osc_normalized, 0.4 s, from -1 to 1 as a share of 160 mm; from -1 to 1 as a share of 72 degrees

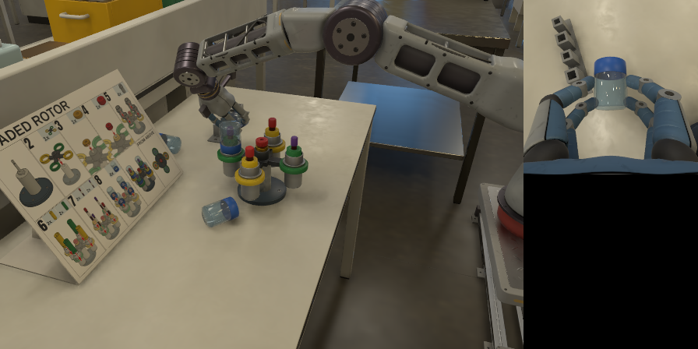R 1023 -209 90, -13 -58 -80, -93 34 -10, 41, tips 18 -28 146, 18 28 146, -18 27 146, -18 -27 146. Base. Camera 611 827 601, 25 -81 -52, -95 -30 0

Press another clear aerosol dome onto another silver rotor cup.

[-0.060, 0.112, 0.372, -0.181, -0.275, -0.132, 0.59, 0.000, 0.000, 0.000, 0.000, 0.000, 0.000, 0.000, 0.000, 0.000, 0.000, 0.000, 0.000, 0.000, 0.000, 0.000]
